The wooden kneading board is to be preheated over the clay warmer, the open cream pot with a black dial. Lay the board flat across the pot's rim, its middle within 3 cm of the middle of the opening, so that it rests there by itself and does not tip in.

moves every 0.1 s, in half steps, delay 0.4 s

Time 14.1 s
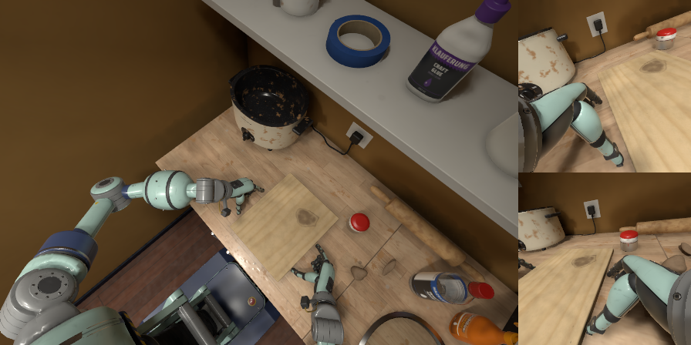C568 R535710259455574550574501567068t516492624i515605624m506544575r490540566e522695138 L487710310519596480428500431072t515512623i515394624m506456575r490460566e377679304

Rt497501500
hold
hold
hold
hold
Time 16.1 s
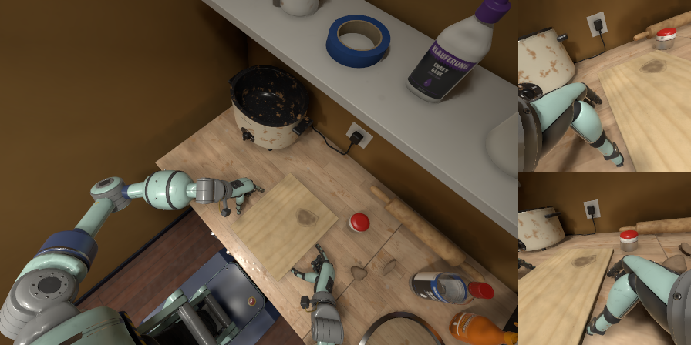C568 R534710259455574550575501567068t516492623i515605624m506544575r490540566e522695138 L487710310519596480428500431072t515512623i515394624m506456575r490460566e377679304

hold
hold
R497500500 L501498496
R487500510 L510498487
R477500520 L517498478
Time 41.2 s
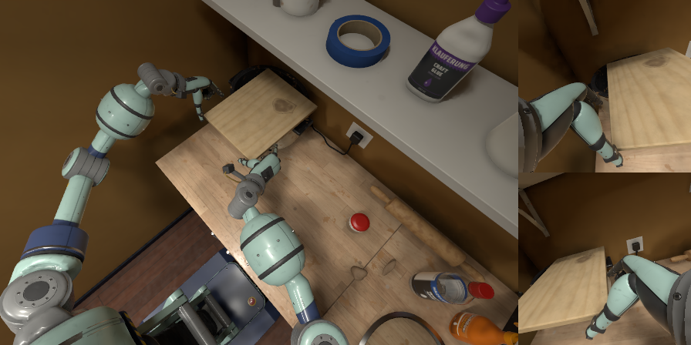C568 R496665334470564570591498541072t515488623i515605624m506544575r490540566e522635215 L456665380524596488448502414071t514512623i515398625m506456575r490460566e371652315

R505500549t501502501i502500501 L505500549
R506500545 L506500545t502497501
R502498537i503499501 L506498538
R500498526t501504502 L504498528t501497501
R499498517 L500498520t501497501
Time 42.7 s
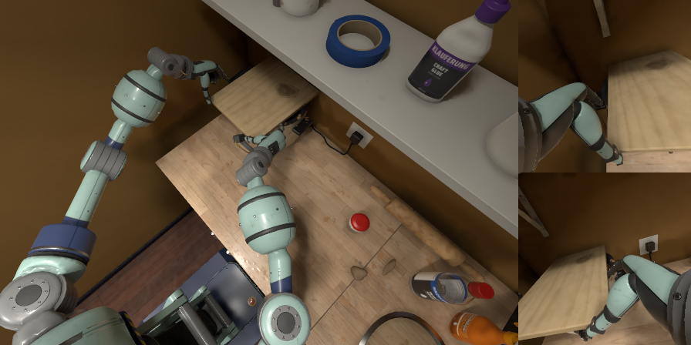C568 R500665353468564570591502540072t516488623i516607623m506544575r490540566e505634226 L460664396526596490451504413069t515511623i515397625m506456575r490460566e386648318

Ri500496501
hold
Lt501498500
Rt500503500
Ri501498501
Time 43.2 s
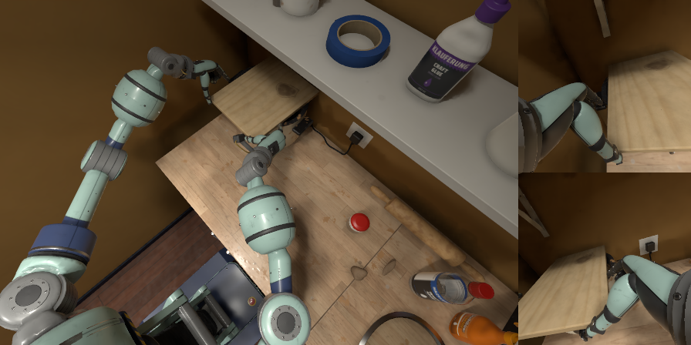C568 R500665353468564570591501540071t516489623i516606624m506544575r490540566e505634226 L460664397526596490451504413069t515510623i515397625m506456575r490460566e386647318

hold
Lt502499500
Rt500502500i501497500
hold
Ri501497501
Ri501496502
Ri501494502
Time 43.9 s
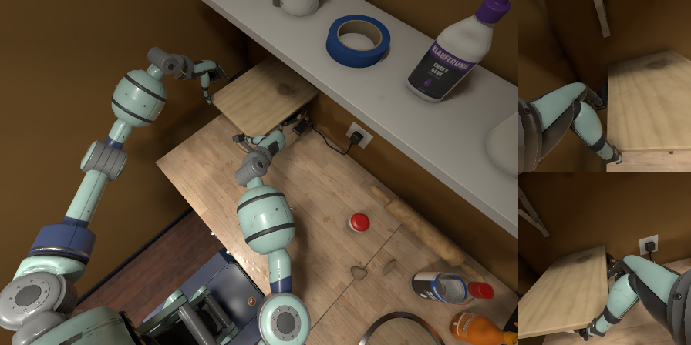C568 R499665353468564570591501540069t515491623i515605624m506544575r490540566e505634226 L460664397526596490451504413068t515509623i515397624m506456575r490460566e386648318

Ri501492502
Ri501492502
R496500495497498500500i501492502
Ri501491503
hold
Ri501490502
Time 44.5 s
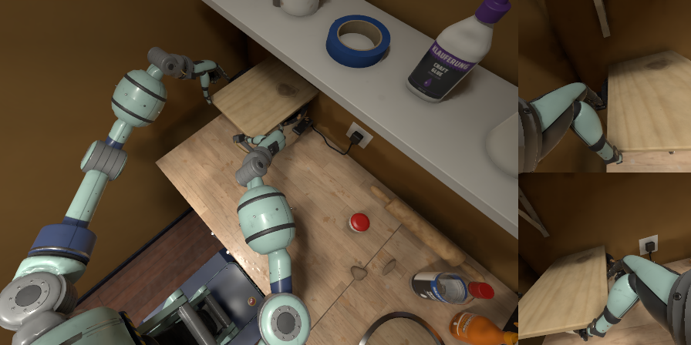C568 R500665353468564570591501540068t515490622i515603624m506544575r490540566e505634226 L460664397526596490451504413068t515509623i515396624m506456575r490460566e386648318

hold
R495500496i502492502
hold
hold
hold
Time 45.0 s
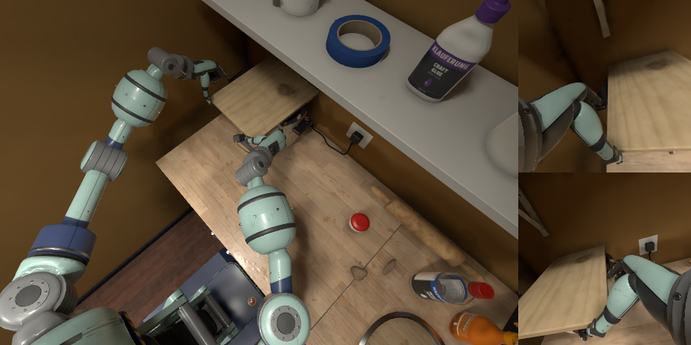C568 R500665353468565569591502540067t516490622i515599625m506544575r490540566e505634226 L460664397526596490451504413068t515509623i515396624m506456575r490460566e386648318

Rt499502501
Ri502494501
R494500495500498500500i502495501
hold
hold
Ri503496501
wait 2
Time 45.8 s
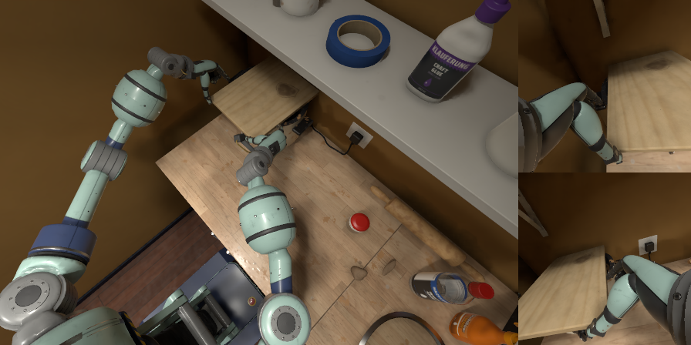C568 R500665352468565569592502540067t515489623i515598626m506544575r490540566e505634226 L460664397526596490450504413068t515509623i515396624m506456575r490460566e386648318

Ri502495501
hold
Ri502494501 Lt502499500
Ri502494502
hold
Ri502493502
hold
hold
Ri502494501
Ri502495501
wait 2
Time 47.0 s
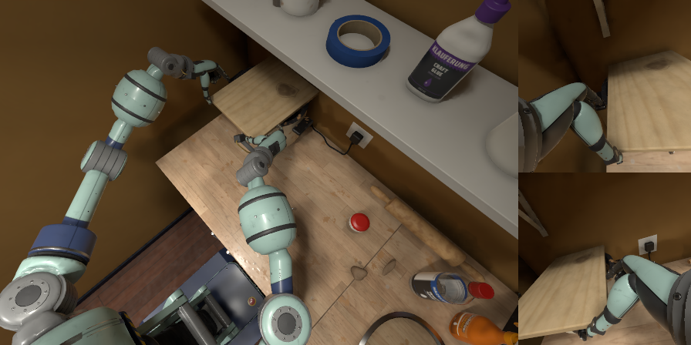C568 R500665352468565569592502540066t515490623i516598626m506544575r490540566e505634226 L460664397526596490451504413069t516510622i515396624m506456575r490460566e386648318

Ri501495501
Rt500502500
hold
Lt501498500
R491498485t500503501 L489496491
R488494470i502494502 L477494484
R485486448t500500501 L461486472t500500501
R484478427500500500500t500497500i500501500 L449478461t499503501
R482470412t500496499i499510497 L444470451t499504500
R482464410i498512497 L445466447500500500500t499503500
R483462411 L449464445
R485462415500500500500i499504499 L453462446
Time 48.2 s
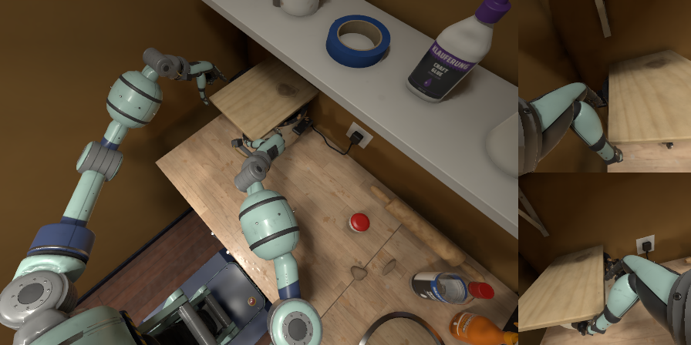C568 R498663347468565569591502541062t515492624i517593627m506544575r490540566e512633222 L456663394526596490451504413067t517508622i515396624m506456575r490460566e381649317

R488464427 L462464455
R490470441 L468470463
R493480464 L480482474
R495492484499500502500
R497498498
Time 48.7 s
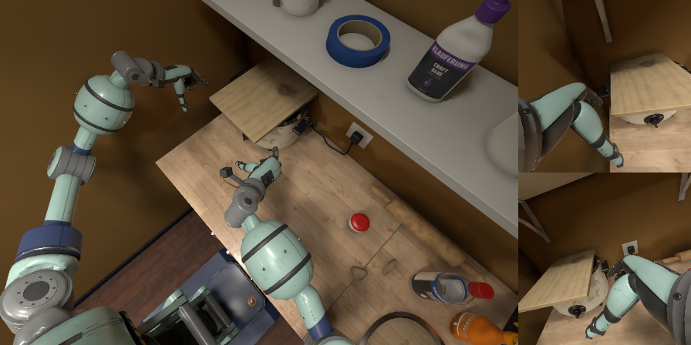C568 R495655326468564570591501540071t515488623i515605624m506544575r490540566e528629209 L444655382526596491451505413072t515513623i515396624m506456575r490460566e363648314

hold
hold
hold
hold
R495498496 L494498495
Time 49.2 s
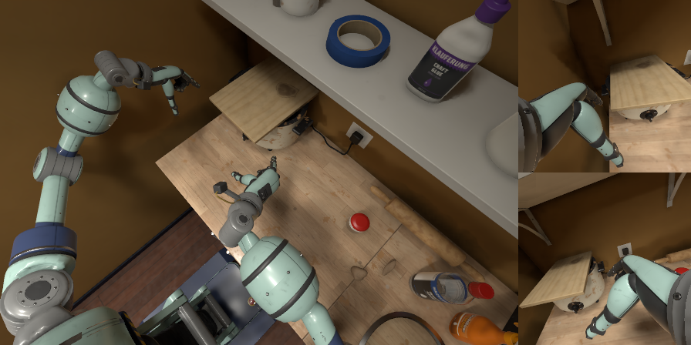C568 R493650316468564570591502540072t515488623i515606624m506544575r490540566e531626205 L439649376526596490451504413071t515512623i515396624m506456575r490460566e357646313

hold
R497498498 L495500496
hold
hold
hold
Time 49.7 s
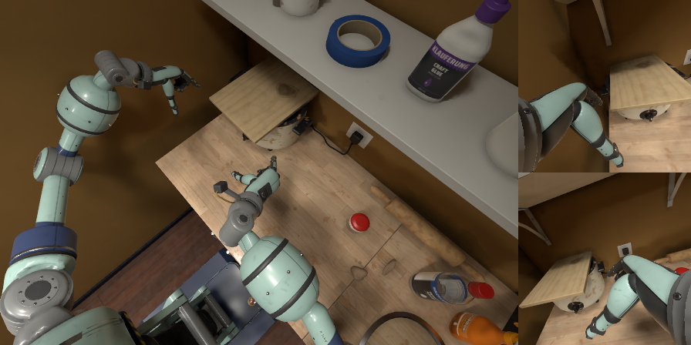C568 R493650316468564570591502540072t515488623i515606624m506544575r490540566e531626205 L439649375526596490451504413071t515512623i515396624m506456575r490460566e357646313

hold
hold
hold
hold
hold
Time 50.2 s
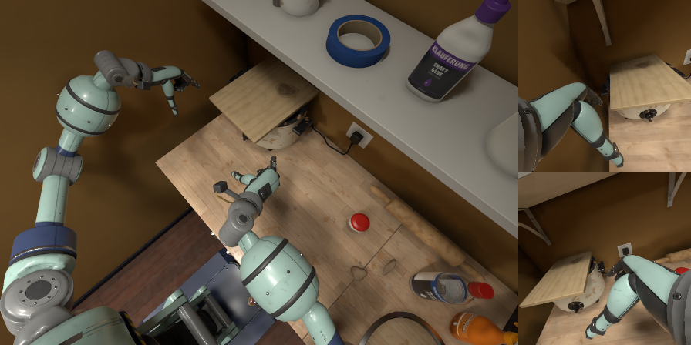C568 R493650316468564570591502540072t515488623i515606624m506544575r490540566e531626205 L439649375526596490451504413071t515512623i515396624m506456575r490460566e357646313

hold
hold
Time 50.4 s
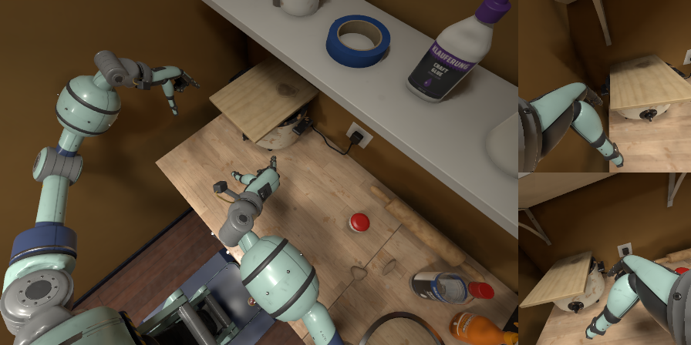C568 R493650316468564570591502540072t515488623i515606624m506544575r490540566e531626205 L439649375526596490451504413071t515512623i515396624m506456575r490460566e357646313

hold
hold
hold
hold
hold
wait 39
done
